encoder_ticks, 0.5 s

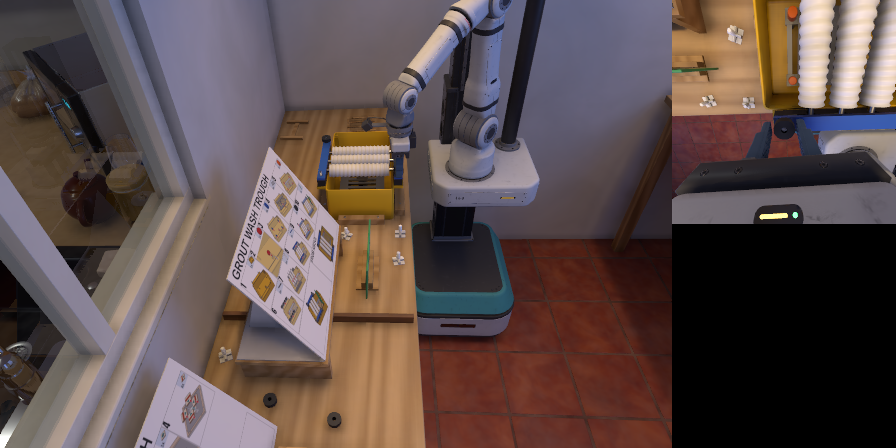R joints 45 -3 125 0 58 -139, 306 -251 167, 0 -1 -100, -100 -6 0, 35. Torso joints 360. Base. Camera 1406 -283 964, -73 -11 -67, -8 99 -8
2565,2011,3467,2044,2711,470,35,360,0,0,2048

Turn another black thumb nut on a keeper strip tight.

2565,2012,3467,2044,2711,401,0,360,0,0,2048
